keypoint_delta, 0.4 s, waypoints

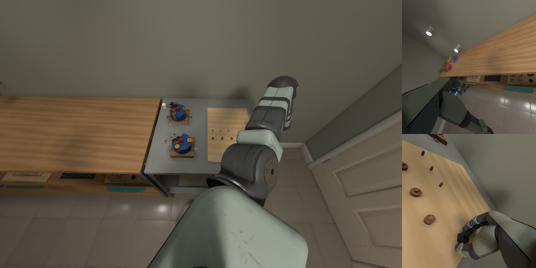R 317 713 505, 0 100 0, -21 0 98, 25, tips 12 20 105, 20 57 106, 5 58 105, -8 34 56. L -534 312 -28, 0 100 0, 81 0 -59, 81, tips 13 10 103, 18 -89 104, 3 -89 105, -11 -90 102. Base. Head -54 55. Camera 734, 0 82 57, 100 0 0

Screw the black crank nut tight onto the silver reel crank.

R500500500496500520505500480t500504500i500495500m500493500r500500500 L500500500 B500500500
